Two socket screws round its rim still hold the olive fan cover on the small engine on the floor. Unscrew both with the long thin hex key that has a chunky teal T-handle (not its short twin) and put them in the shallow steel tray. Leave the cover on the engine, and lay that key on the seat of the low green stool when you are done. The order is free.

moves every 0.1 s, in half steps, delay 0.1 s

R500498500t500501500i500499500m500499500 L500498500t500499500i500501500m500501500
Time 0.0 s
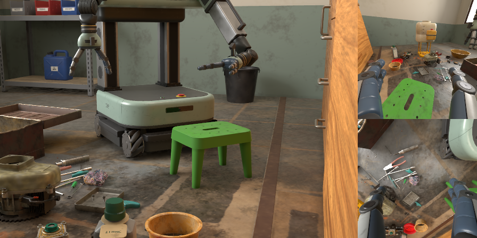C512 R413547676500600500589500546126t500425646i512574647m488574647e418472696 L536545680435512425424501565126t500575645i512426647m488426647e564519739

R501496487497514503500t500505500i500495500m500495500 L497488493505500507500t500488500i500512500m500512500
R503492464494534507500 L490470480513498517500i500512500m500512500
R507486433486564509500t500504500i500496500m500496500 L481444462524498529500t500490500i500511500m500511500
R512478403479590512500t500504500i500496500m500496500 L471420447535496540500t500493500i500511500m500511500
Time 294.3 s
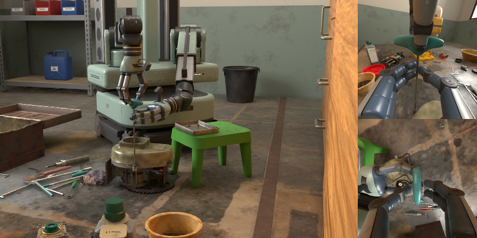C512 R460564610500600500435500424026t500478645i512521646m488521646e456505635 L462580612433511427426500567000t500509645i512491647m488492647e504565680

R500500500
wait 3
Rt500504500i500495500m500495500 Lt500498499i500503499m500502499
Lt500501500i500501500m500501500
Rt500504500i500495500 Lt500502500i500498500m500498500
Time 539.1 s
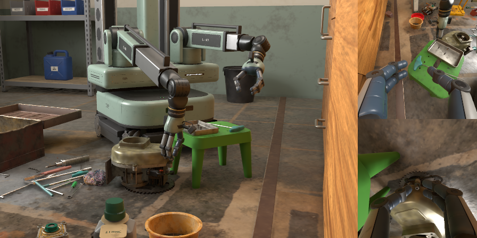C512 R493615618490598514445507417021t500480645i512518646m488519647e489549632 L565564672467568435411500546040t500529645i512472647m488472647e569522731

R499516503
R499512503
hold
R500502500
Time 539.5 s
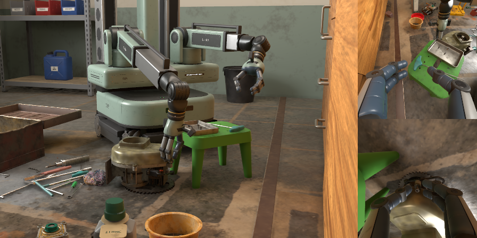C512 R493617618490598514445507417021t500480645i512518646m488519647e489551632 L565564672467568435411500546040t500529645i512472647m488472647e569522731

hold
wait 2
Rt500505500i500495500m500495500
hold
Rt500505500i500495500m500495500
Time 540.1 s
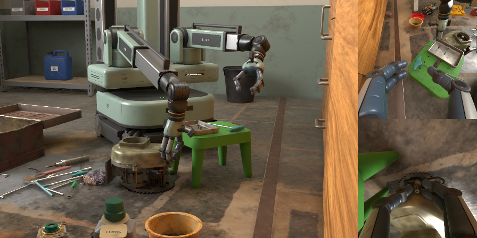C512 R493618618490598514445507417015t500484646i512515647m488516647e489551632 L565564672467568435411500546040t500529645i512472647m488472647e569522731

Rt500505500i500495500m500495500
Rt500505500i500495500m500495500
Rt500505500i500495500m500495500
Rt500501500i500495500m500495500
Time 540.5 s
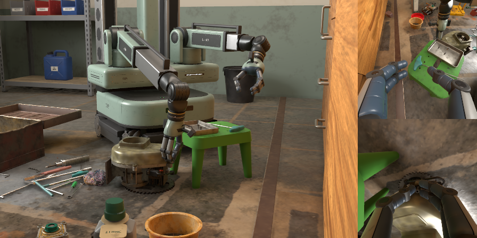C512 R493618618490598514445507417005t500488646i512510647m488511647e489551632 L565564672467568435411500546040t500529645i512472647m488472647e569522731

Ri500495500m500499500
Rt500503499i500499500m500498499
Rt500507497i500498498m500496498
Rt500510496i500497497m500494497
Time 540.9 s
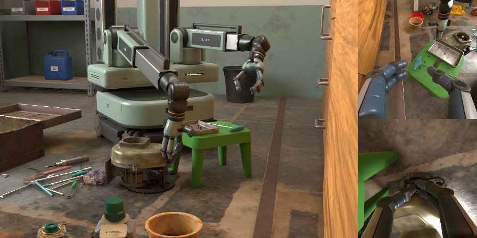C512 R493618618490598514445507417002t500489646i512506647m488510647e489551632 L565564672467568435411500546040t500529645i512472647m488472647e569522731

Ri500496498m500493497
Rm500493497
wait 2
R498496501
R498492501
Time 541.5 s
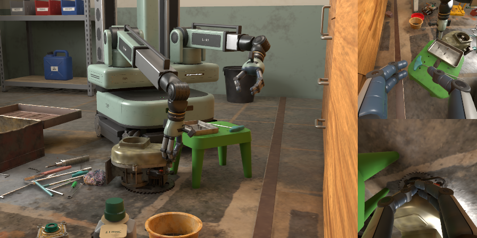C512 R493618618490598514445507417000t500491645i512503644m488509647e489551632 L565564672467568435411500546040t500529645i512472647m488472647e569522731

R500490500
R500488500
R500486500
R500486500m500491497
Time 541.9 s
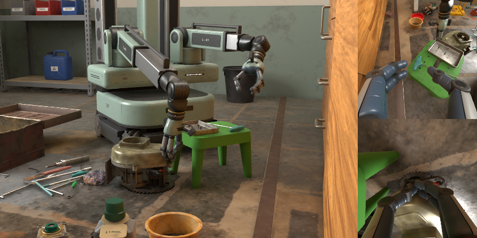C512 R493616618490598514445507417000t500492645i512503644m488510647e489550632 L565564672467568435411500546040t500529645i512472647m488472647e569522731

R502484499
R501484497
R502486499
R502492499t500504499i500501500m500493497
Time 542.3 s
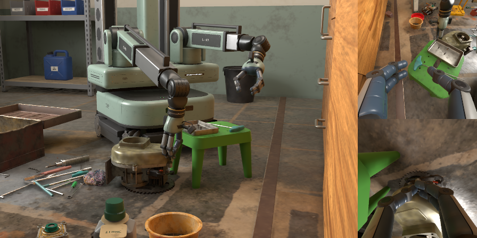C512 R493614618490598514445507417000t500492645i512503644m488510647e489549632 L565564672467568435411500546040t500529645i512472647m488472647e569522731

Rt500501500i500502501m500494498
hold
Rt500503499
Rm500495498
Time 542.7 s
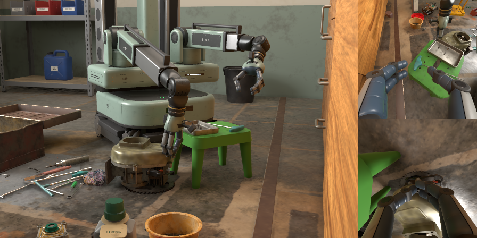C512 R493613618490598514445507417000t500490646i512504645m488509647e490548632 L565564672467568435411500546040t500529645i512472647m488472647e569522731

R500494500
R499486498
R499472498
R501456497
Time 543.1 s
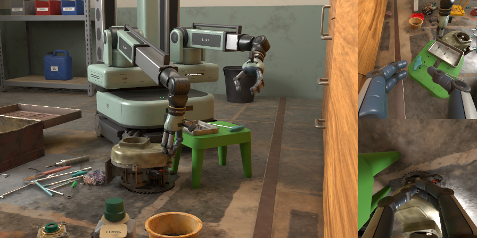C512 R493612618490598514445507417000t500491646i512504645m488509647e489546632 L565564672467568435411500546040t500529645i512472647m488472647e569522731

R502434495
R502414495
R507396502500504500500
R512388515500510500500
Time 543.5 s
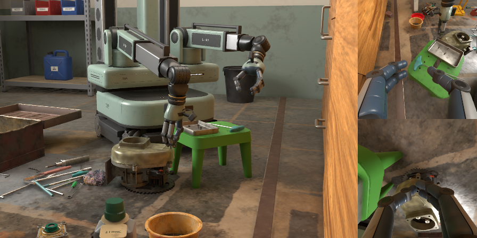C512 R493599617490598514445506417000t500491646i512504645m488509647e490536632 L565564672467568435411500546040t500529645i512472647m488472647e569522731

R521396539500518500500
R530418568500530500500
R539442590500538500500
R542462604500542500500
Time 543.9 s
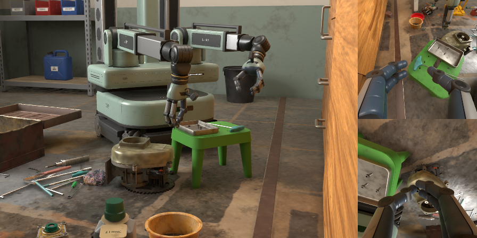C512 R497586624492599515436506424000t500491646i512504645m488510647e491525636 L565564672467568435411500546040t500529645i512472647m488472647e569522731

R543472608502544499500
R544478609502544499500
R542484610503542501500
R538496616501536502500
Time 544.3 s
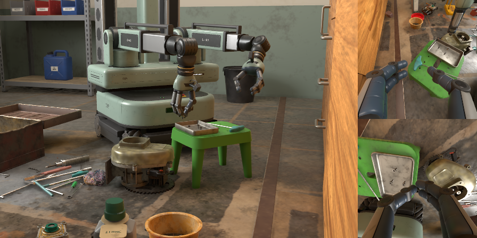C512 R504581642496599516419506442000t500491646i512504645m488510647e494521652 L565564672467568435411500546040t500529645i512472647m488472647e569522731

R531516610500526500500
R522540601
R514558576
R508566548502502499500
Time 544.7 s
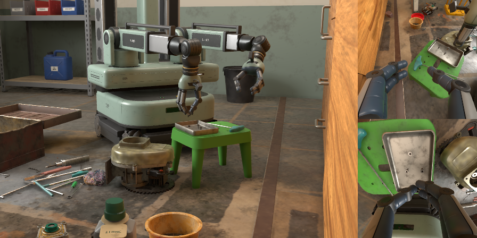C512 R509586661498599517412506454000t500491646i512504645m488510647e496524672 L565564672467568435411500546040t500529645i512472647m488472647e569522731

R503558525
R502544510
R500528504
hold
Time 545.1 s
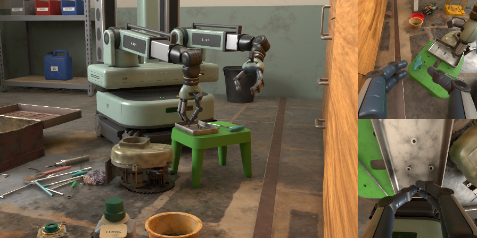C512 R510594664498598517411506454000t500491646i512504645m488510647e496530674 L565564672467568435411500546040t500529645i512472647m488472647e569522731

R500504500
hold
hold
Rt500502499m500497499
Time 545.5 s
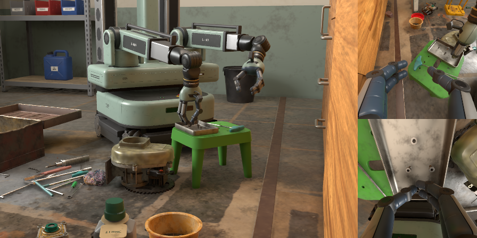C512 R510595664498598517411507454000t500491646i512504645m488509647e496532674 L565564672467568435411500546040t500529645i512472647m488472647e569522731

R500498500t500499500m500499500
R500496500t500498500i500502500m500502500
R500494500t500496500i500505500m500504500
Rt500490500i500512501m500510500
Ri500511501m500508500
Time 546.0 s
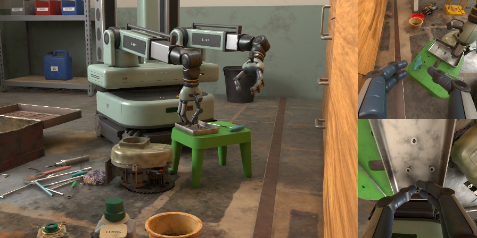C512 R510595664498598517411507454005t500487646i512507645m488512647e496531674 L565564672467568435411500546040t500529645i512472647m488472647e569522731

Rt500495500i500509501
hold
Rm500500499
hold
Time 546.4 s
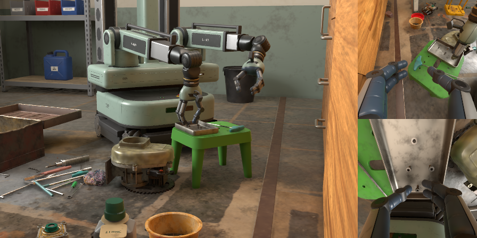C512 R510594664498598517411507454021t500480646i512518646m488519647e496531674 L565564672467568435411500546040t500529645i512472647m488472647e569522731

R500496500
R500492500
R500484500
R500474500
R500462500
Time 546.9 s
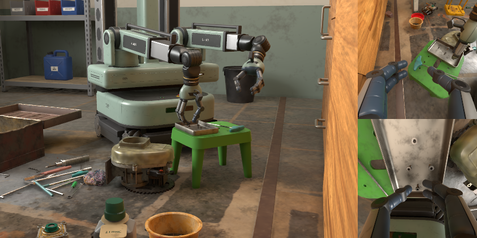C512 R510592664498598517411507454021t500480646i512518646m488518646e496530674 L565564672467568435411500546040t500529645i512472647m488472647e569522731

R500450500
R500444500
R500440500
R500450500
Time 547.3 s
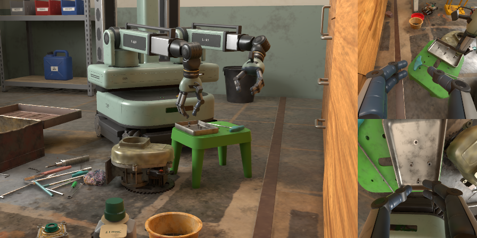C512 R510584664498599517411506454021t500480646i512518646m488518646e496523674 L565564672467568435411500546040t500529645i512472647m488472647e569522731

R500466500
hold
hold
hold
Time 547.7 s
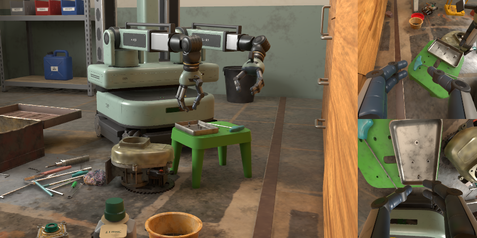C512 R510580664498598517411507454021t500480646i512518646m488518646e496519674 L565564672467568435411500546040t500529645i512472647m488472647e569522731

hold
Rt500496500i500504500m500493498
hold
Rt500496500i500504500m500493498
Rt500495500i500504500m500494498
Rt500495499i500504500m500494497
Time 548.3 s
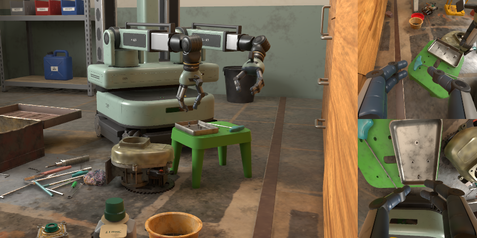C512 R510580664498598517411507454023t500476646i512522647m488512644e496519674 L565564672467568435411500546040t500529645i512472647m488472647e569522731

Rt500495499i500504500m500494497
Rt500496500i500505500m500494497
Ri500504500m500494497
Rm500494497
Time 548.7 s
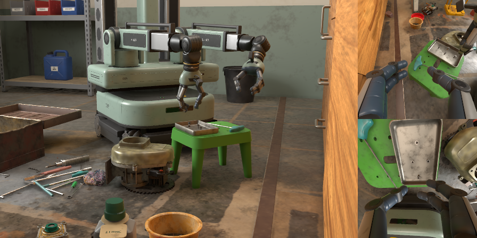C512 R510580664498598517411507454028t500471645i512526647m488505641e496519674 L565564672467568435411500546040t500529645i512472647m488472647e569522731

Rm500494497
Rm500494497
Rm500494497
Rm500494496
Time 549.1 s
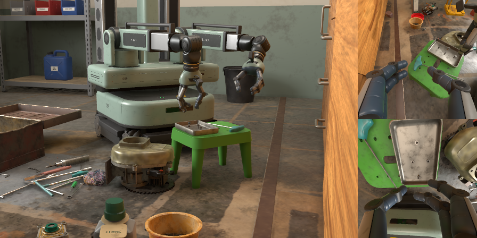C512 R510580664498598517411507454027t500470646i512529647m488498638e496519674 L565564672467568435411500546040t500529645i512472647m488472647e569522731

Rm500494496
R497500499500496500500m500485487
R493500498499488498500m500486488
R484500498497474497500m500490489
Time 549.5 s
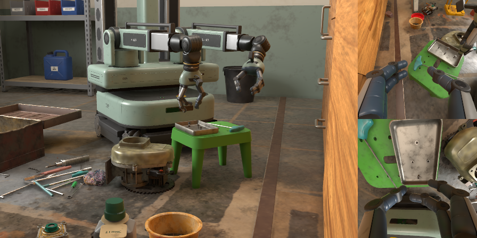C512 R510580664498598517412507453020t500470646i512529647m488486629e496520674 L565564672467568435411500546040t500529645i512472647m488472647e569522731

R474500495493458494500m500495491
R463502493490440491500m500497493
R453504490489424489500m500498493
R447504490489414489500m500499493
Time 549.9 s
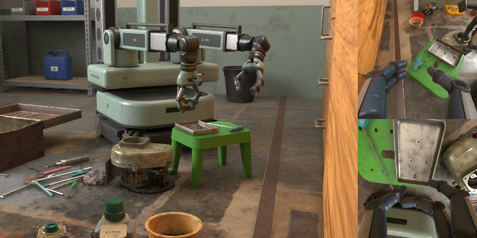C512 R505581663498599513427507433016t500470646i512529647m488478617e491520676 L565564672467568435411500546040t500529645i512472647m488472647e569522731

R444504489487410488500m500499493
R443504490487408488500m500500493
R443504490487408488500m500500494
R443506490489408489500t500502499m500500493
